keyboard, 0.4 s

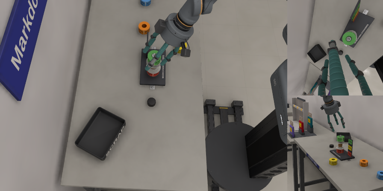R 47 886 580, -44 89 -12, 37 30 88, 79. Camera 1902, 1 90 44, 100 -2 0

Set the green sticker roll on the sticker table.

> r2 w19 k9 e14 j3
